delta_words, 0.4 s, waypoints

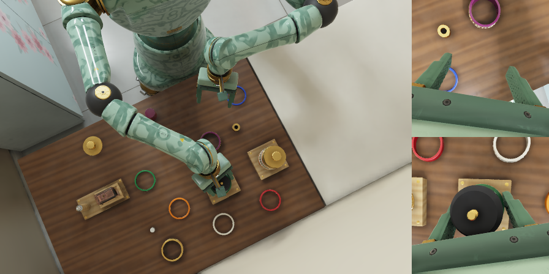R 49 1055 -3, 30 88 -35, -76 0 -65, 67. L 29 1015 255, -7 92 -39, -99 -1 15, 86. Base. Camera 1924, 0 99 14, 100 0 0

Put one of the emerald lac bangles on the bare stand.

R down 7 open 19 L right 0 B500500500
